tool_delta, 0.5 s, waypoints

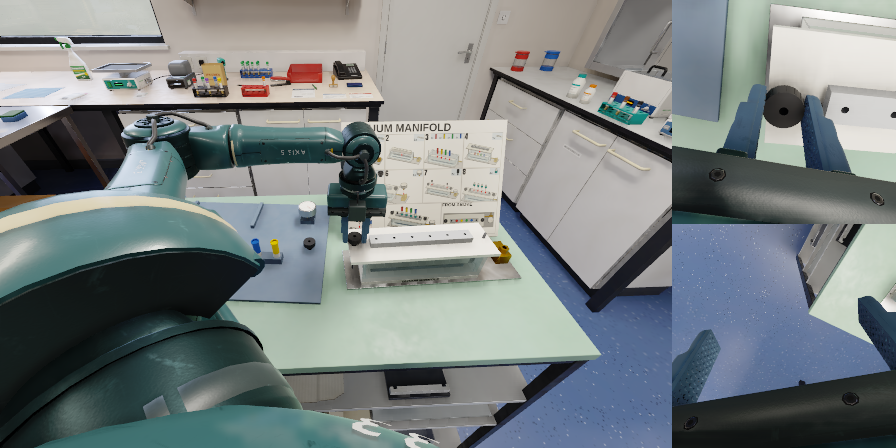R 356 72 71, 0 100 0, -68 0 74, 110. L 40 406 441, 0 100 0, 100 0 -4, 29. Base. Head 47 40. Camera 514, 0 64 77, 100 0 0

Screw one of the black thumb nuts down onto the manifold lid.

R500500500 L499499500500500616471 B500500500 E499500
